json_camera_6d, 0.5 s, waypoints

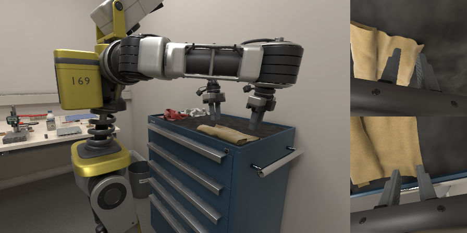R 312 39 653, -10 94 33, 82 -11 56, 25. L 199 5 814, 10 99 6, 82 -11 56, 26. Base. Camera 614, 0 -98 -20
{"right": {"position": [0.312, 0.039, 0.653], "rotation": [-0.561, -0.330, 0.759, 0.821, -0.111, 0.559], "gripper": 0.025}, "left": {"position": [0.199, 0.005, 0.814], "rotation": [-0.560, 0.005, 0.828, 0.823, -0.112, 0.557], "gripper": 0.026}, "base": [0.000, 0.000, 0.000]}

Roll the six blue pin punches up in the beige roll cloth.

{"right": {"position": [0.318, 0.075, 0.665], "rotation": [-0.561, -0.330, 0.759, 0.821, -0.110, 0.559], "gripper": 0.025}, "left": {"position": [0.206, 0.042, 0.825], "rotation": [-0.560, 0.006, 0.828, 0.822, -0.114, 0.557], "gripper": 0.026}, "base": [0.000, 0.000, 0.000]}
